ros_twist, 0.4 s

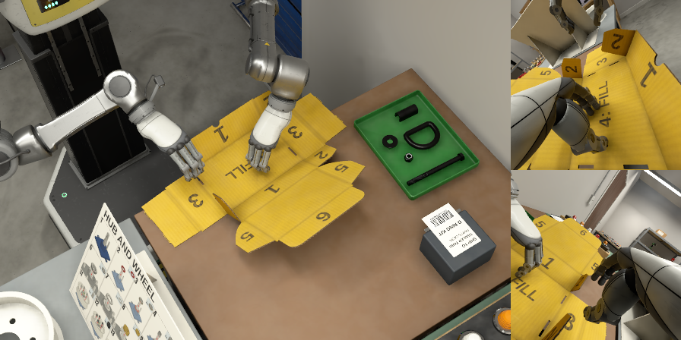R 491 35 128, 37 6 -93, 91 16 38, 50, tips 13 18 134, 25 84 136, 6 84 136, -11 84 132. L 508 233 19, 1 0 -100, -40 92 0, 50, tips 13 -18 134, 25 -87 135, 7 -83 135, -11 -85 131. Base. Camera 1428 -325 1646, -46 27 -85, 57 82 -5

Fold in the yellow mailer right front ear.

right_twist: {linear: {x: 0.003, y: 0.050, z: -0.001}, angular: {x: -0.15, y: 0.17, z: 0.56}}
right_gripper: {position: 0.050}
right_thumb: {thumb_x: 0.000, thumb_y: 0.000, thumb_z: 0.000}
right_index: {index_x: 0.000, index_y: 0.000, index_z: 0.000}
right_middle: {middle_x: 0.000, middle_y: 0.000, middle_z: 0.000}
right_ring: {ring_x: 0.000, ring_y: 0.000, ring_z: 0.000}
left_twist: {linear: {x: -0.024, y: 0.010, z: 0.183}, angular: {x: 0.00, y: 0.01, z: 0.07}}
left_gripper: {position: 0.052}
left_thumb: {thumb_x: -0.001, thumb_y: 0.012, thumb_z: 0.000}
left_index: {index_x: 0.001, index_y: -0.006, index_z: 0.000}
left_middle: {middle_x: 0.000, middle_y: -0.005, middle_z: 0.000}
left_ring: {ring_x: 0.000, ring_y: -0.002, ring_z: 0.000}
cmd_vel: {linear: {x: 0.000, y: 0.000}, angular: {z: 0.000}}
